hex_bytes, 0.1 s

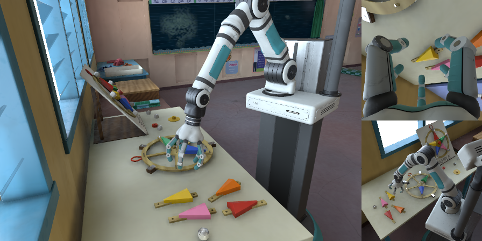R -7 489 800, -23 96 -16, 31 -8 -95, 93, tips 0 -55 147, 52 -17 146, 32 44 147, -32 44 147, -52 -17 146. Base. Camera 610, -2 37 93, 100 5 0

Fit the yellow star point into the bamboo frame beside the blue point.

7C58D887F81D8658C6686800800800800800800800800800800800800800800800800800800
